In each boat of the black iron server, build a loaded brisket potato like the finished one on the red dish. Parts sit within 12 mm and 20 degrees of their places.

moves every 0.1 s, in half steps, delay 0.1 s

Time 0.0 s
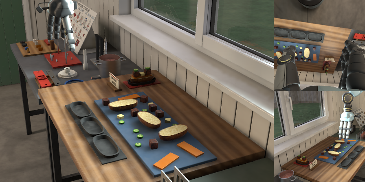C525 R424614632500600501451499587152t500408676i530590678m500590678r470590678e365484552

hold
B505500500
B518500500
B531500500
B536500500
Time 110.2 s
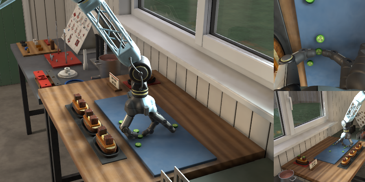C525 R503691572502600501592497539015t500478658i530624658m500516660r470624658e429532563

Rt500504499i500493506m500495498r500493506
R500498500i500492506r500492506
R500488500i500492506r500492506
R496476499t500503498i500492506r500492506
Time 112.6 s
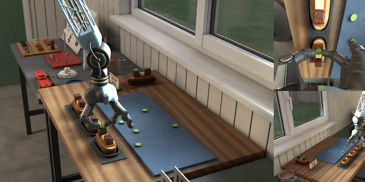C525 R468676563502600501592497539015t500478658i530600674m500517660r470600673e411505556

hold
Rt500496500m500504500
Rt500496500i500508496m500506500r500508496
Rt500501500i500515491m500501500r500515491
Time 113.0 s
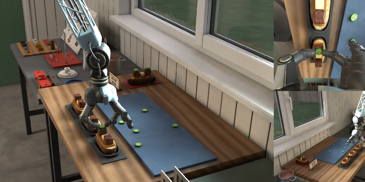C525 R468676563502600501592497539022t500475658i530602673m500520660r470602673e411505556

R506488499t500499500i500516490m500503500r500516490
R514474497t500498500i500515489m500503500r500515489e488488501
R539478493i500511492r500511492e500500498
R571494488t500498500i500507494r500507494e525522494
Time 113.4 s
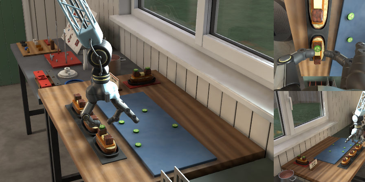C525 R470673562503600501592497539026t500474658i530619662m500523660r470619662e410504556

R594512482i500504497e545542492
R600522481i500502498r500502498e554552492
R591532483r500505496e554558492
R581538486e551558490
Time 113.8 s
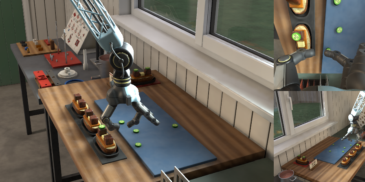C525 R492677558502600501592498539028t500473658i530624657m500525660r470622659e421515554

R559540489r500503497e541550493
R535536492e530538495
R516524498e514522499
Re504506499
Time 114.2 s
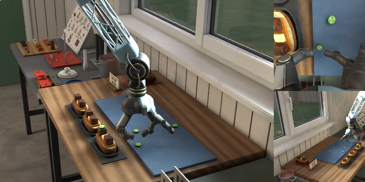C525 R501684557502600501592498539029t500473658i530625657m500525660r470625657e427523553

R500500500
hold
R500502500
R500514500
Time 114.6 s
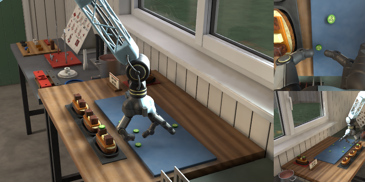C525 R502685557502600501592497539029t500472658i530625657m500525660r470625657e428524553

R498532498
R498536498
R500524500t500501500m500499500
R500510500t500504500m500495500
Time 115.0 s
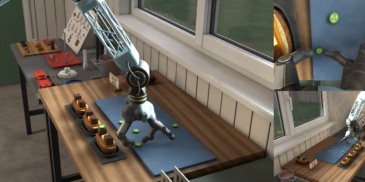C525 R501690556502600501592498539029t500472658i530625657m500525660r470625657e430527553

R500506500t500505500
R500504500m500494499
Rt500504500m500494499
Rt500503500m500495500
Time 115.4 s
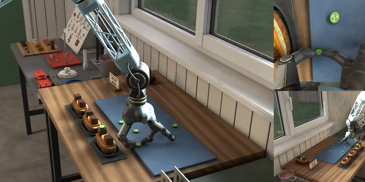C525 R502692556502600501592497539018t500477658i530625657m500518660r470625657e431529553

Rt500503500m500495500
Rt500500499i500499501m500499499r500499501
Rt500501498i500494505m500496497r500494505
Ri500493506r500493506
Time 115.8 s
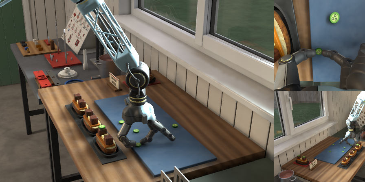C525 R502691556502600501592497539015t500478658i530625657m500517660r470625657e431529553

Rt500503498i500493506m500495498r500493506
Rt500504499i500492506r500492506
R500490500i500492506r500492506
R498478500i500492506r500492506
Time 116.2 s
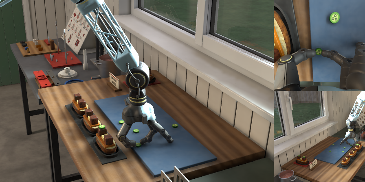C525 R501691556502600501592497539015t500478658i530614666m500516660r470614665e431528553

R491458498i500492505r500492505
R480438492i500494504r500493505
R451428483
R420430473i500496502r500496502
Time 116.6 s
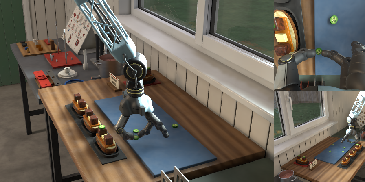C525 R496679555503600501592497539014t500478658i530607671m500516660r470606671e424517552

R409448472r500499500
R414468473
R429490477i500497501r500498501e469464491
R449504483e485482495
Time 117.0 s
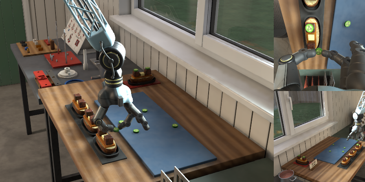C525 R478671549503600501592496539014t500478658i530602673m500516660r470604672e413504547

R472508492e495494497
Ri500499501r500497501e500500498
hold
R500500500
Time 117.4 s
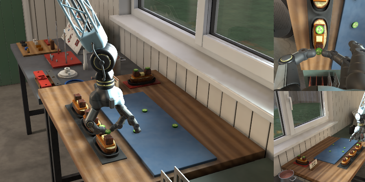C525 R475672548503600501592497539014t500478658i530601673m500516660r470601674e413503547

hold
R502508500
R502520500t500502499
R502524500t500501499m500498499
R502516500t500499500m500501500
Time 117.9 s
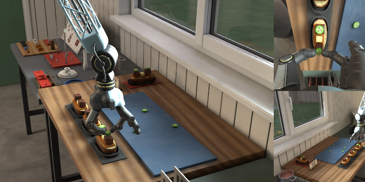C525 R475675548502600501592498539014t500478658i530600674m500516660r470600674e415506547

R502506500
R500502500t500499500
Rt500498500m500502500
Rt500497500m500503500
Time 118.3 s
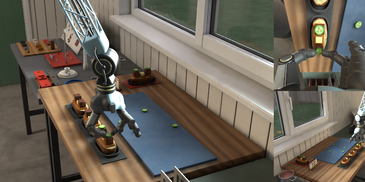C525 R475676548502600501592498539016t500477658i530600674m500517660r470600674e416506547

Rt500494500m500506500
Rt500500501i500507496m500502500r500507496
R505492503t500499500i500515490m500503500r500514492
R512478508t500499500i500516490m500504500r500519488
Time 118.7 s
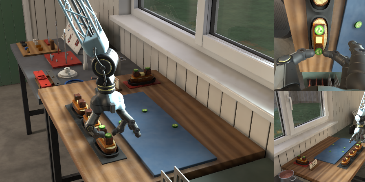C525 R475676548502600501592497539024t500474658i530601673m500521660r470601673e416506547

R532476523i500515489r500516489
R556488540i500511491r500511491
R580502555i500508494r500506495e523540540
R593510565i500505496r500504497e531552546
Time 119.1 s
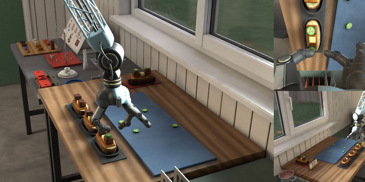C525 R482673553502600501592497539028t500473658i530619661m500525660r470620660e415507550

R596512570e535560543
R599514572r500501499e536566539
R600516569e537572537
R598516570
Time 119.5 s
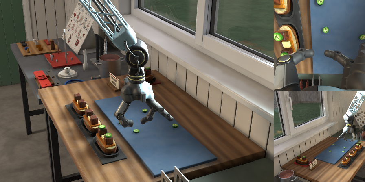C525 R503675567501600501592498539029t500473658i530624657m500525660r470624657e423521559

R598518570
R600520567
R590522561
R576522554
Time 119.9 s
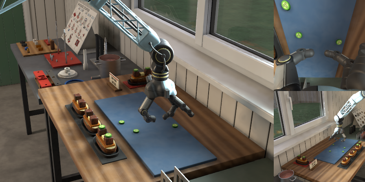C525 R524679583501600501592499539029t500473658i530624657m500525660r470625657e432540566

R559520542
R544518529
R526512515
R512504506
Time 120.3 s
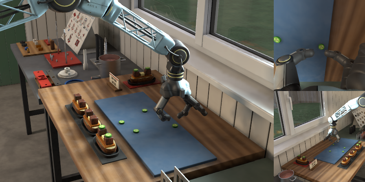C525 R538684593501600501592498540029t500473658i530624657m500525660r470625657e439559569

R502500502
hold
hold
R500512498
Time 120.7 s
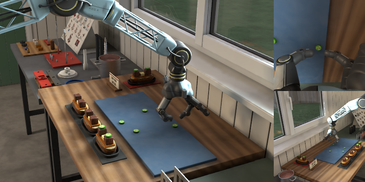C525 R539684593502600501592498539029t500473658i530624657m500525660r470625657e439559569

R498532498500500498500
R498538498
R498526500
R500512500t500504500m500496500
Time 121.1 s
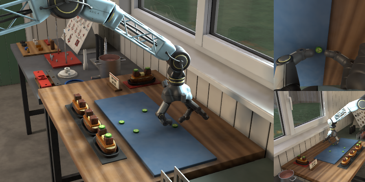C525 R539690593503600501592497539029t500473658i530624657m500525660r470625657e439562569

R500506500t500505500m500495500
hold
Rt500504500m500495500
Rm500495500
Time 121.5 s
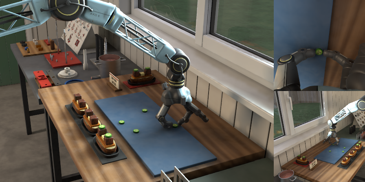C525 R539692593503600501592497539021t500476658i530624657m500521660r470625657e440563569

Rt500503500m500495500
Rt500503500m500495500
Rt500500499m500499499
Rt500501498i500495504m500496497r500495504
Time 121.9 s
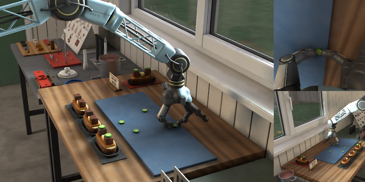C525 R539691593503600501592497539016t500478659i530624657m500517661r470625657e440563569

Rt500502498i500493506r500493506
Rt500503498i500492506m500495498r500493506
R500492498i500492506r500492506
R498480498i500492506r500492506
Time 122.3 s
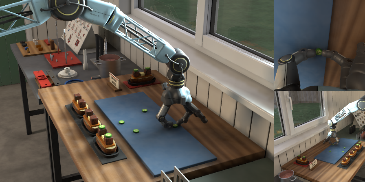C525 R539692593503600501592497539015t500478658i530618662m500517660r470619662e440563569

R477470497i500492505r500492506
R448470496i500492505r500492505
R423470493i500492505r500492505
R403470489i500493504m500495498r500494504e452402515
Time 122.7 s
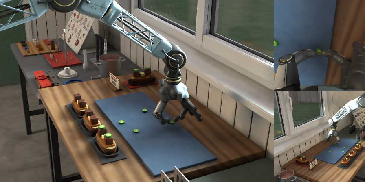C525 R531686592503600501592496539015t500478658i530607669m500517660r470608669e434548570

R394472487i500494504r500494503
R393472490
R393476488
R393478488r500498501
